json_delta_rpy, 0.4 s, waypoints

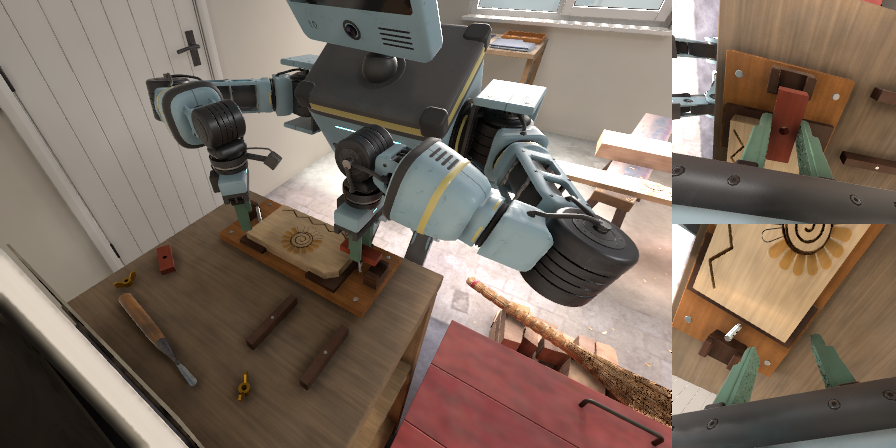R 434 -149 93, -2 3 -100, 69 72 0, 58. L 377 109 85, -1 0 -100, 100 0 -1, 27. Base. Camera 776 333 532, -62 -44 -64, -57 82 -2

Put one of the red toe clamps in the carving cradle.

{"right": {"position": {"x": -0.2, "y": 0.3, "z": 0.2}, "rotation": {"roll": 0.1, "pitch": 0.2, "yaw": 0.0}}, "left": {"position": {"x": -0.1, "y": 0.1, "z": -10.4}, "rotation": {"roll": 0.3, "pitch": 0.1, "yaw": 0.1}, "grip": 0.00}, "base": {"forward": -0.3, "left": -0.2, "turn_left": 0.0}}
